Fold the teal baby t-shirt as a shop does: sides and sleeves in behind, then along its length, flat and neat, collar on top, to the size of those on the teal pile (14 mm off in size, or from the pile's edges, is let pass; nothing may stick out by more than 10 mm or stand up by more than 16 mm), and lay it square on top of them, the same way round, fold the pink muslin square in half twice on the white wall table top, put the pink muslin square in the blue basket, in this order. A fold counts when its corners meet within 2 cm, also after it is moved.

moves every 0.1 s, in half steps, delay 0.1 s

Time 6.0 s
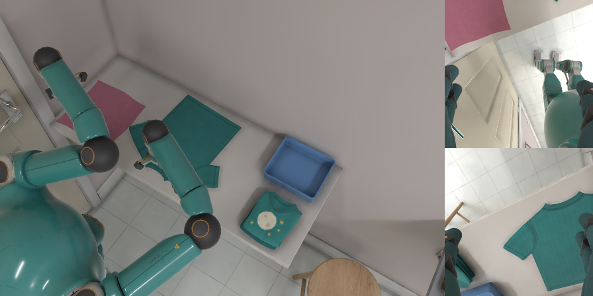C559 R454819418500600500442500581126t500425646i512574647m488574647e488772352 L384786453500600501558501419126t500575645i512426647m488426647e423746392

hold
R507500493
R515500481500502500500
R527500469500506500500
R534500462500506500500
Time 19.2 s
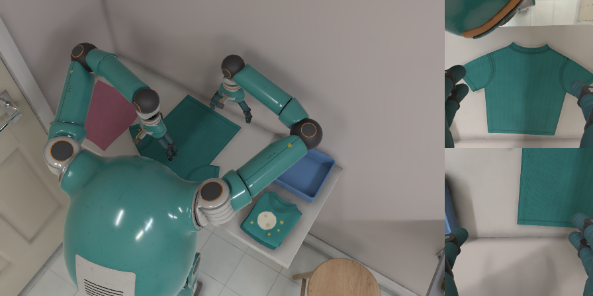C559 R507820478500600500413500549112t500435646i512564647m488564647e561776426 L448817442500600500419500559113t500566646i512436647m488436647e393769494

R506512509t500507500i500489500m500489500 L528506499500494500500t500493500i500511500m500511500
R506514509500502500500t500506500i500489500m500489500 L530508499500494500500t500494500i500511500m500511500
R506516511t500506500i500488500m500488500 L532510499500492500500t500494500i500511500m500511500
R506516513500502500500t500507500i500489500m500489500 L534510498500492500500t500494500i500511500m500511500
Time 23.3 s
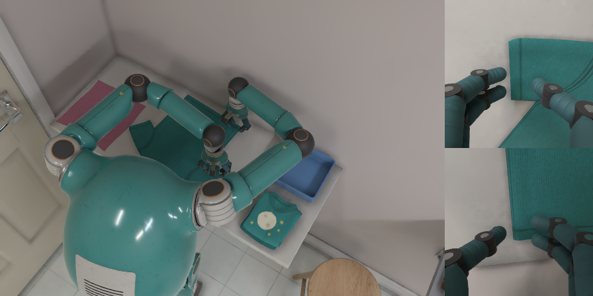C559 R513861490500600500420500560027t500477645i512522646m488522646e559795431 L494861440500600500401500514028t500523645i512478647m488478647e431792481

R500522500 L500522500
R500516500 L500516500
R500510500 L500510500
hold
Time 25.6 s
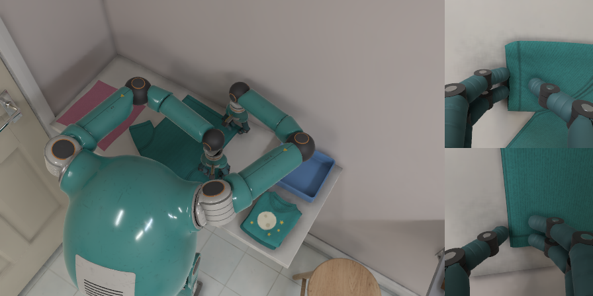C559 R512865490497600503420496559020t500481645i512518647m488517647e560798429 L493866440500600500401500515020t500519645i512482647m488482647e431795481

R496506503t500512495i500490496m500490496 L496504501t500477489i500518492m500518492
Rt500520491i500484494m500484494 Lt500470483i500525488m500525488
Rt500520490i500484493m500484493 Lt500479488i500518492m500518492
Rt500512494i500490496m500489496 Lt500489496i500510497m500510497
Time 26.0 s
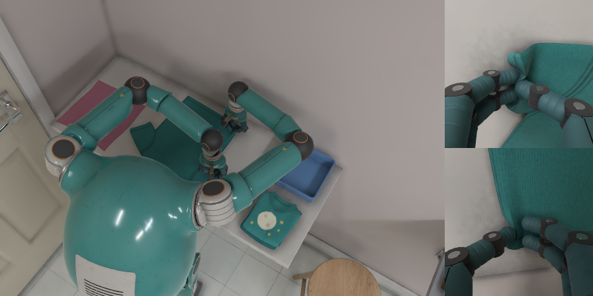C559 R511865491497600503420496559000t500491641i512509644m488508644e559798430 L492866440500600500401500514000t500504639i512493642m488493642e431796482

Rt500505499i500495499m500494499 Lt500495499i500505499m500506499
Rt500501501i500498500m500498500 Lt500499501i500502500m500503500
R500500500t500499502i500500501m500500501 Lt500501501i500501500m500502500
Rt500498502i500501501m500501501 Lt500503502i500500501m500500501
Rt500497502i500502501 Lt500504502i500499501m500499501
Rt500497502i500502501m500502501 Lt500504502i500499501m500499501
Rt500497502 Lt500504502i500498501m500499501
Ri500502502m500502502 Lm500498501
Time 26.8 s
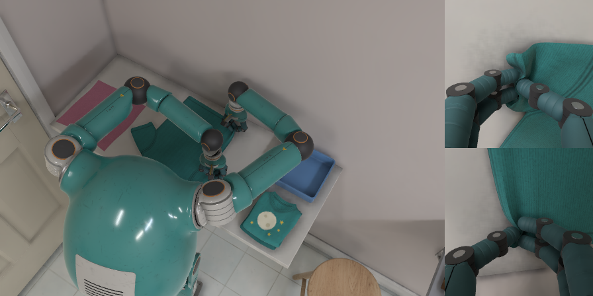C559 R512865491497600502420496560000t500491644i512508644m488506644e559798430 L492866440500600500401500515000t500507643i512492645m488492645e430796482

Rt500498501m500502502 Lt500503502
Rt500498501 Lt500503502i500498501
hold
Rt500508497i500495498m500495498 Lt500495498i500505498m500505498
Rt500518491i500487494m500487494 Lt500484492i500514494m500514494
Rt500528483i500479489m500479489 Lt500474484i500522489m500522489
Rt500526483i500479489m500479489 Lt500475484i500521489m500521489
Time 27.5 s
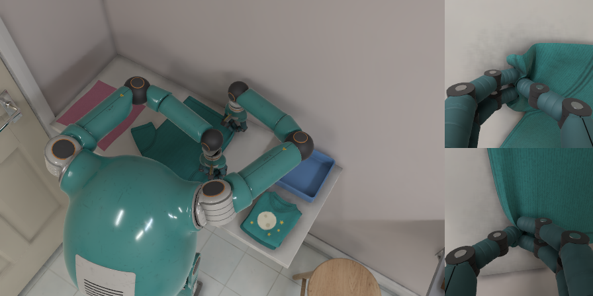C559 R512865491497600502420496560000t500493644i512506645m488505645e559798430 L492866440500600500401500515000t500506643i512493645m488493645e430796482

Rm500479488
Rt500525483 Li500520489m500520489
L498498502
R500498500 L496492503500502500500
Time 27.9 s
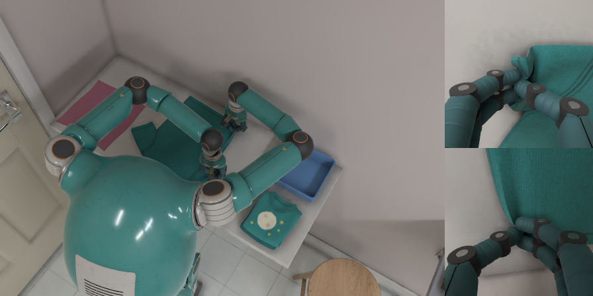C559 R512865491497600502420496560000t500495643i512505644m488504644e559798430 L492866440500600500401500515000t500503642i512495644m488495644e430796482

R498494500 L494482503500508500500
R496492503 L493472505500514500500
R495488505 L488464510500518500500e486470511
R495484505 L480458515500520500500
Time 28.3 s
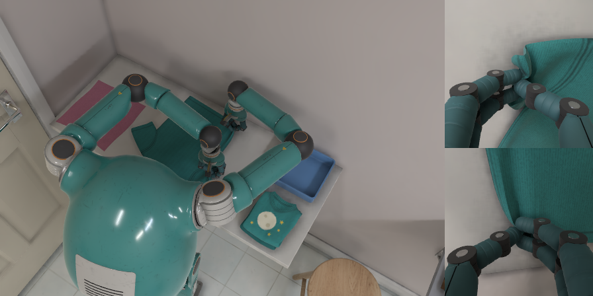C559 R511864491497600502420496560000t500495643i512505644m488503644e559798431 L491862441500600500402500522000t500503642i512495644m488495644e429793483

R493484505 L477456518500522500500
R491486508498500498500 L473460519500522500500
R489488508 L473466521500520500500
R491490508 L473472521500518500500
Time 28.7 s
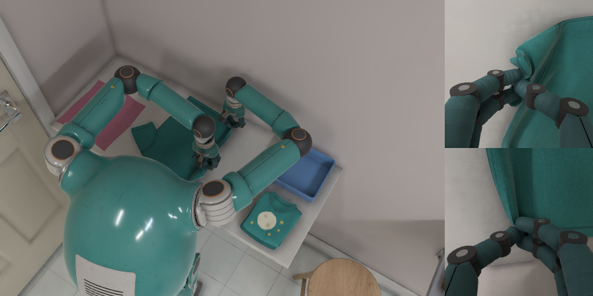C559 R510860493498600501420497560000t500495643i512505644m488503644e558797432 L485852445500600500407500537000t500503642i512496644m488495644e424787486

R493494505 L478480516500514500500
R494494503 L486488511500510500500
L493494505
hold
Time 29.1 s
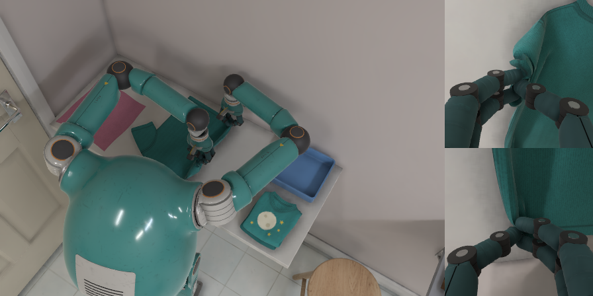C559 R508859493498600501420498560000t500495643i512505644m488503644e556796434 L481849448500600500411500545000t500503642i512496644m488495644e418785489

hold
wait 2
R498500502 L496498503500504500500
R498498502500500498500 L491496508500506498500
R496498503497500496500 L488494510497506496500
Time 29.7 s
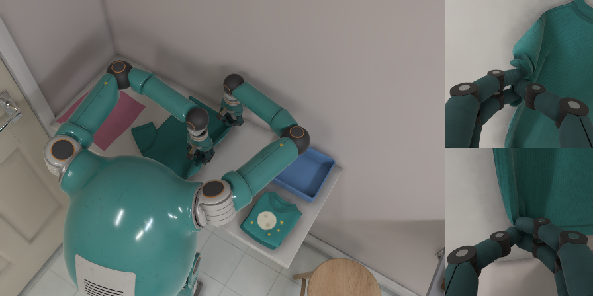C559 R508859493498600501420498560000t500495643i512505644m488503644e556796434 L481848449500600500411500546000t500503642i512496644m488495644e418784489

R494498503497500496500 L486492511495508497500
R495498505497500496500 L484492511495510495500
R495496505497500496500 L484494513495510495500
R495496505497500496500 L480496515495512495500
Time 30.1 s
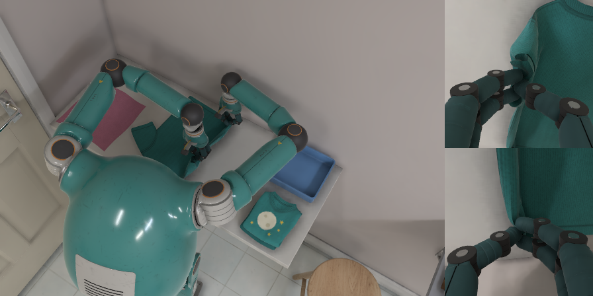C559 R507858494500600500420501560000t500495643i512505644m488503644e554796436 L478847451503600497414504551000t500503642i512496644m488495644e412785491

R493498505497500494500 L479496518495512495500
R493498505495500495500 L477496518495514495500
R491498508495500495500 L475498518495514495500
R491500508497500494500 L473502521493514493500
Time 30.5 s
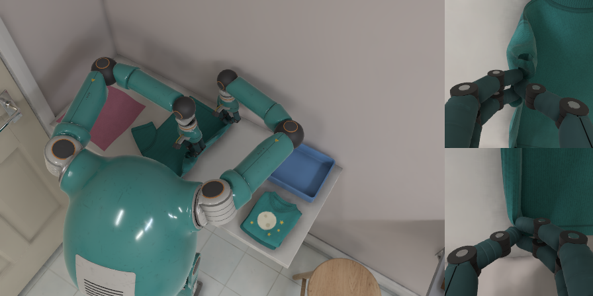C559 R506858495504600497420505560000t500495643i512505644m488503644e551795439 L474846454506600493420509559000t500503642i512496644m488495644e404786494

R491500508497500494500 L473506521493516493500e449508511
R491502508495500495500e481494517 L473508521493516493500
R491502506495500495500 L473510523495516493500
R491500508497500494500 L473512523495516493500
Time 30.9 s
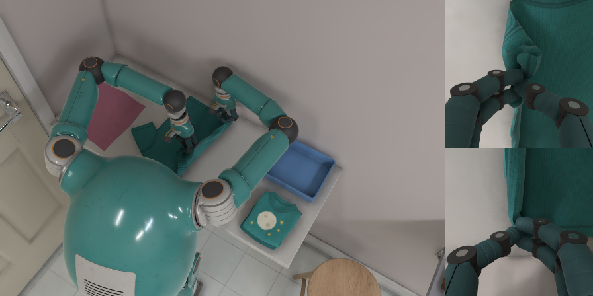C559 R504858497508599494420510559000t500495643i512505644m488503644e547795443 L468847458510599487427517567000t500503642i512496644m488495644e393788496

R491506506495500495500 L475516520493516493500
R493504507495500495500 L477518518493514493500
R493504507497500494500 L477520518493514493500
R493504507497500494500 L480520515493516493500
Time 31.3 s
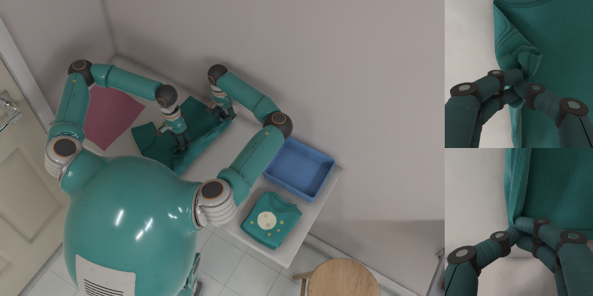C559 R502858498512599490421515559000t500495643i512505644m488503644e543794446 L462850463514597480437524574000t500503642i512496644m488495644e383792496

R493506505497500494500 L482520515495514495500
R493506505497500494500 L484522515495512495500
R494506503495500495500 L484522513495512495500
R494506503495500495500 L486520511495512495500m500520489
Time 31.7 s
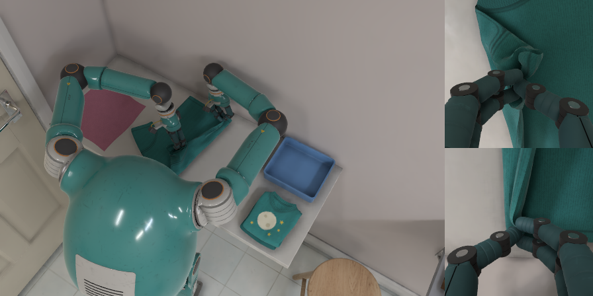C559 R501859499516598488421520559000t500495643i512505644m488503644e539795448 L458854466515595474446530578000t500503642i512496644m488495644e376797496

R494506503497500496500 L489520510495512495500
R497506505497500496500 L491518508495510495500
R498506502497500496500 L493516507497508496500
R498504502 L493514505497508496500
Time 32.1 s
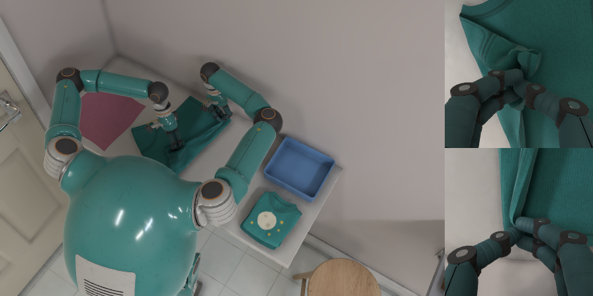C559 R500861500519597485422524558000t500495643i512505644m488503644e536796450 L456859467517594469454535581000t500503642i512496644m488495644e372801495

R498504502500500498500 L494512503498506498500
L498508502
L500504502500502500500
L500500500
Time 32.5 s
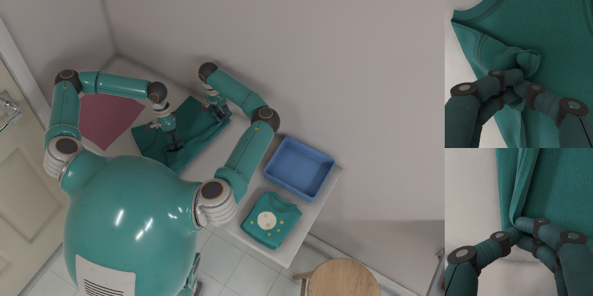C559 R499862500521597485423526558000t500495643i512505644m488503644e534796451 L455861468517593467458537583000t500503642i512496644m488495644e370802495

hold
hold
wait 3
R498500500498500498500 L502502500
R498502500497500496500 L502504498498500498500
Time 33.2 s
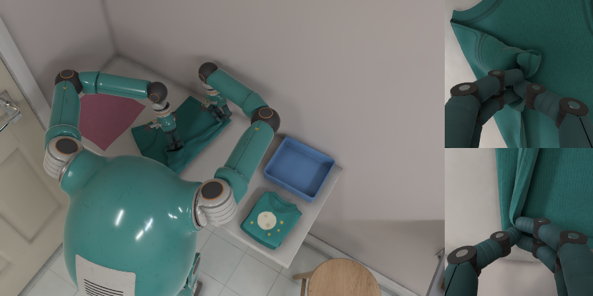C559 R500861500521597485423526558000t500495643i512505644m488503644e534796451 L455861468517593467458537583000t500503642i512496644m488495644e370802495

R496504503497500494500 L504506497496500499500
R496504503497500494500 L504504497496500499500
R496502503495500495500 L505504495495500497500
R496504503495500495500 L505506495
